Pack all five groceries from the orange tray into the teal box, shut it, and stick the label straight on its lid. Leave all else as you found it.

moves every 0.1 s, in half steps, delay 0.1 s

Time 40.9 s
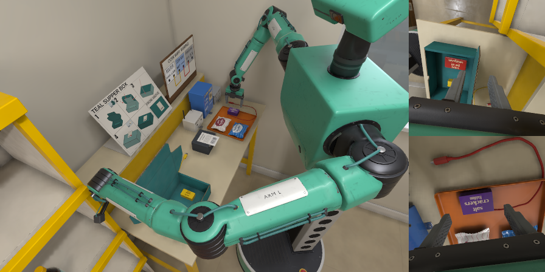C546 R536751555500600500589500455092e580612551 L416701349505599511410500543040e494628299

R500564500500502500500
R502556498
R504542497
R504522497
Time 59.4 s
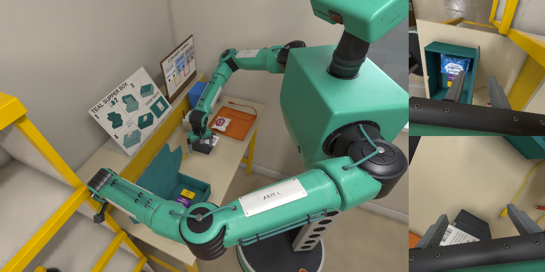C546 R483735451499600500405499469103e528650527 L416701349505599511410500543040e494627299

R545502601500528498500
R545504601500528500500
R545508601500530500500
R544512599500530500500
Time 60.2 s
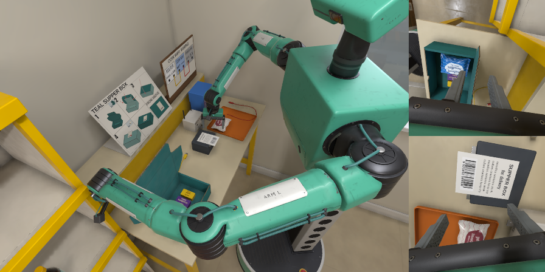C546 R500740495499600500401499513103e558631546 L416701349505599511410500543040e494628299

R544524597500528500500
R544524597500530500500
R538520586500526500500
R530516569500520500500
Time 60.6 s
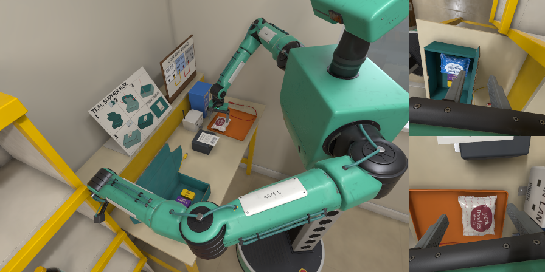C546 R509745516500600500406500534103e566624549 L416701349505599511410500543040e494628299

R521510545502512500500
R509502516502506500500
R504498501
hold
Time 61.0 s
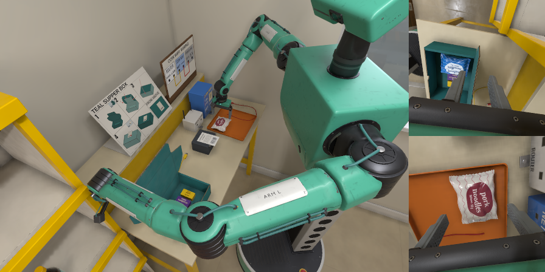C546 R513748526500600501410500543103e569621549 L416701349505599511410500543040e494628299

hold
R502518498500502500507
R500540498
R498554498
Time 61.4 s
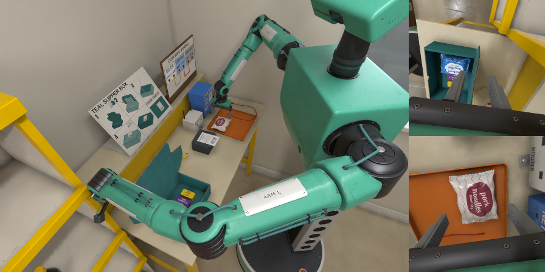C546 R513749526500600501410500544105e568622549 L416701349505599511410500543040e494628299

R498556498500502502500e469538490
R502550498
R500538498
R504520497500500500500
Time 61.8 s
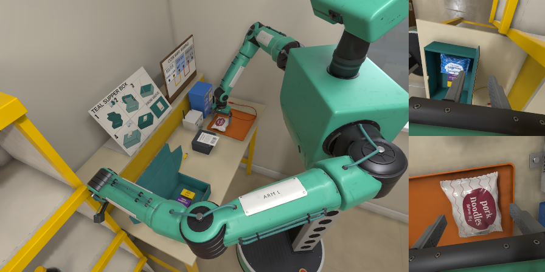C546 R512761526500600501411499545110e563630547 L416701349505599511410500543040e494628299

hold
hold
R502498500500500500460
R502498500500500500460
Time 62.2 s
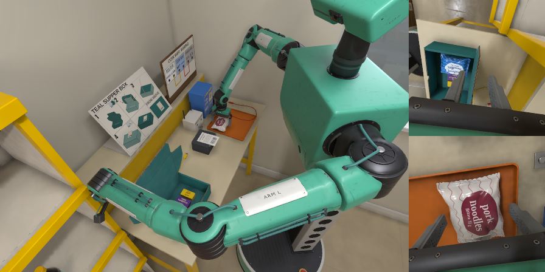C546 R513764526500600500411500545110e562632547 L416701349505599511410500543040e494628299

R502498498500500500460
hold
hold
hold
R502494498500500500497
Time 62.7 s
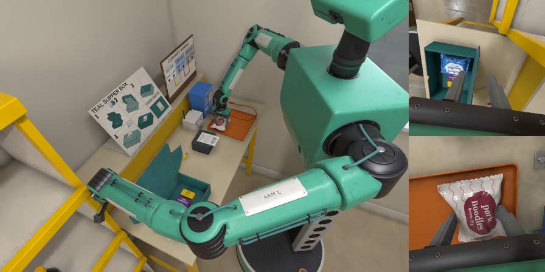C546 R513764526500600500411500545071e562632547 L416701349505599511410500543040e494628299

R502472498
R502444498
R504414499
R502398491500498500500
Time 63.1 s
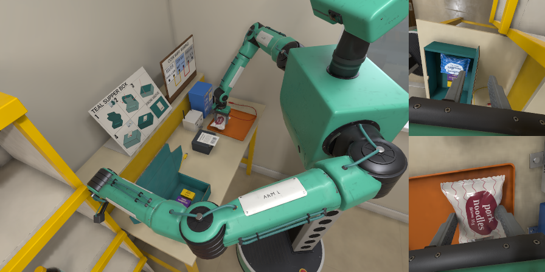C546 R512759526500600500411500545070e564628548 L416701349505599511410500543040e494628299

R498400470500490500500
R491416445500482500500
R482444418500476500500
R479470402500470500500
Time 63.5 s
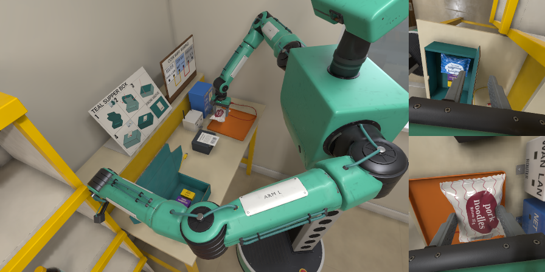C546 R512739520500600500408500539070e570617550 L416701349505599511410500543040e494628299

R477486393500466500500
R479488392500466500500
R478488390500466500500
R478488390500466500500
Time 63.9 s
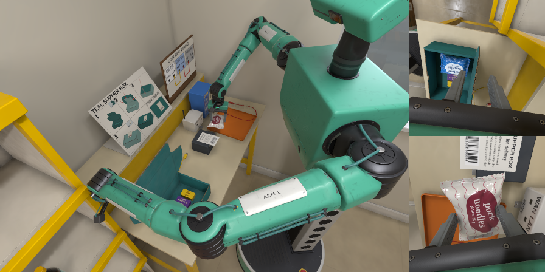C546 R506735499500600500401500516070e564624548 L416701349505599511410500543040e494628299

R478488390500466500500e433554472
R478488390500468500500
R476488391500466500500
R477488393500466500500
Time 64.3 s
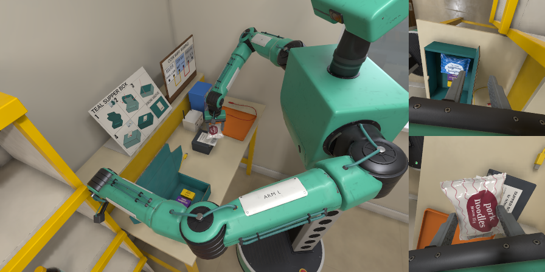C546 R501733477500600500400500492070e551635543 L416701349505599511410500543040e494627299

R475488393500466500500
R471490394500466500500e417548441
R465492395500466502500e413542434
R461492398500466502500
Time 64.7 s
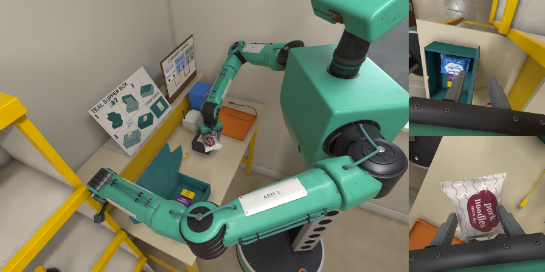C546 R495731454500600500406500467070e536647533 L416701349505599511410500543040e494627299

R457492398500466500500
R452494401500466500500
R448494402500466500500
R446494405500466500500e428514412
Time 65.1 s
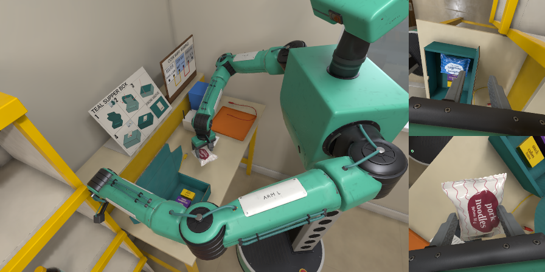C546 R486730433500600500417500444070e520654518 L416701349505599511410500543040e494627299

R444496405500466502500e431508410
R445496407500466502500e437506409
R445496407500466502500e442506405
R445496407500468500500e448502402
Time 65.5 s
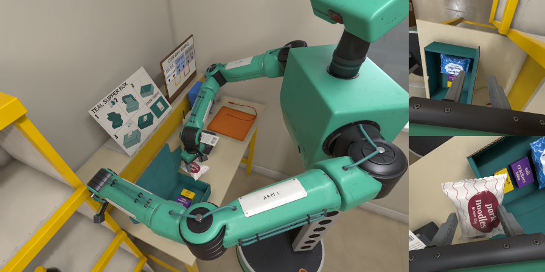C546 R473730414500600500434500425070e506657499 L416701349505599511410500543040e494627299

R448506411500468500500e456504401
R451522418500470502500e467508405
R467556445498480502500e485522425
R485586474498490502500
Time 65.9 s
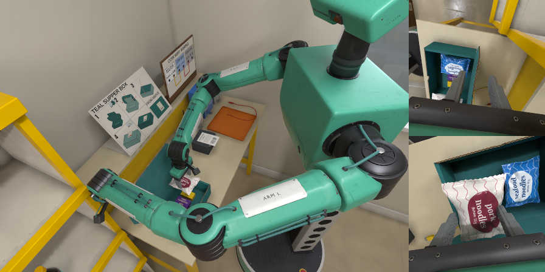C546 R462732395500600501453501412070e496658479 L416701349505599511410500543040e494627299

R499602496
R503594504
R503576505
R503552504
